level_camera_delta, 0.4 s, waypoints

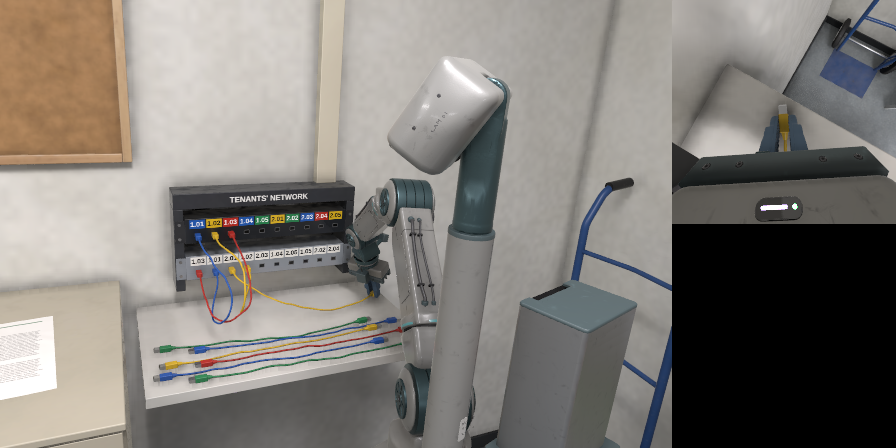R 144 640 1411, 23 91 35, 83 0 -55, 13. Base. Camera 660, 2 30 96, 100 -5 0

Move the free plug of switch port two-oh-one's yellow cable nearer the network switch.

R501504502500500500515 B500500500
